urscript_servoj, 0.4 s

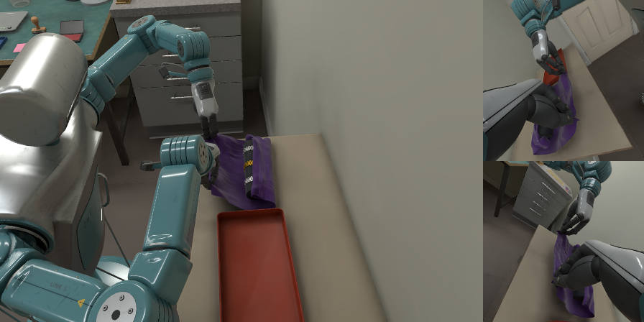R joints 125 32 -84 115 -82 59 -165, 475 6 75, 1 4 -100, 32 95 4, 0, tips 15 38 126, 21 50 125, 4 48 126. L joints 125 64 -83 122 114 -65 -12, 471 169 75, 1 -4 -100, -32 95 -4, 0, tips 14 -38 126, 21 -50 125, 4 -48 126. Torso joints 104. Base. Camera 545 -572 717, 1 70 -71, 100 -4 -2
servoj([2.1851, 0.5613, -1.4662, 2.0099, -1.4281, 1.0273, -2.8716]) # right
rq_move(255) # right
set_thumb([0.015, 0.038, 0.126]) # right
set_index([0.021, 0.050, 0.125]) # right
set_middle([0.004, 0.048, 0.126]) # right
servoj([2.1834, 1.1231, -1.4551, 2.1313, 1.9975, -1.1302, -0.2073]) # left
rq_move(255) # left
set_thumb([0.014, -0.038, 0.126]) # left
set_index([0.021, -0.050, 0.125]) # left
set_middle([0.004, -0.048, 0.126]) # left
set_torso([0.104])
set_base([0.000, 0.000, 0.0000])

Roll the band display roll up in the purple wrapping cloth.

servoj([2.2659, 0.4963, -1.4680, 1.8025, -1.4159, 1.0969, -2.8172]) # right
set_thumb([0.016, 0.047, 0.123]) # right
set_index([0.020, 0.045, 0.124]) # right
set_middle([0.004, 0.045, 0.124]) # right
servoj([2.2555, 0.9789, -1.4719, 1.8523, 2.0600, -1.2142, -0.2922]) # left
set_thumb([0.015, -0.048, 0.123]) # left
set_index([0.020, -0.044, 0.124]) # left
set_middle([0.005, -0.046, 0.125]) # left
set_torso([0.103])
set_base([0.000, 0.000, -0.0002])
